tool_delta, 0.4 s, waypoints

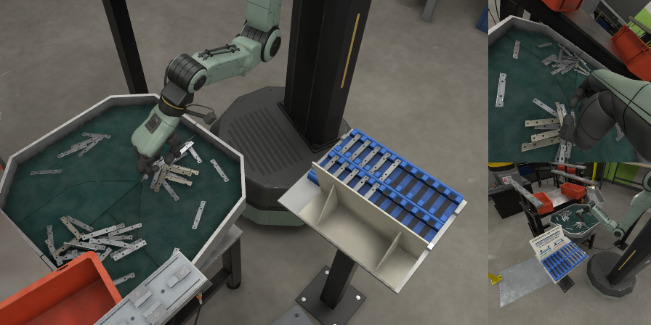R -215 956 670, 1 100 0, -79 1 -61, 6, tips 22 38 129, 24 75 131, 8 52 89, -13 48 79. Base. Camera 1010, -1 81 58, 100 1 0

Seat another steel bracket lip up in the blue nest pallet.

R492510504499499501501t500500500i500500500m500500500r500500500 B500500500
